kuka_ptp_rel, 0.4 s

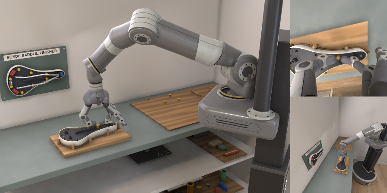R joints -42 61 -50 92 39 63 92, 648 85 61, 0 0 -100, -73 -68 0, 12, tips 0 -19 158, 30 113 166, 0 16 160, -30 113 166. Torso joints 863. Base. Camera -241 1350 803, 42 -83 -37, -89 -46 -1

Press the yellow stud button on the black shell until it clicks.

PTP_REL {A1 -0.42, A2 -1.05, A3 -0.56, A4 0.42, A5 -0.99, A6 0.69, A7 0.10}
GRIP(12.6)
SET_index({index_x 0.0, index_y 6.7, index_z -5.4})
SET_ring({ring_x 0.0, ring_y 6.6, ring_z -5.6})
